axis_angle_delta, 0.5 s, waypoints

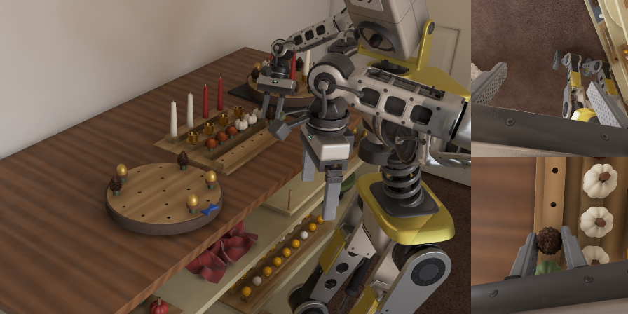R 155 -541 73, 21 36 -91, 87 -50 0, 31. L 296 341 356, 0 0 -100, 0 -100 0, 110. Base. Camera 608 1184 914, -17 -86 -49, -98 18 3

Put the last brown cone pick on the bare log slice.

right position: 5.7 3.0 7.2; gripper: 2.2
left position: 0.0 0.0 0.0
base: 0.0 0.0 0.0
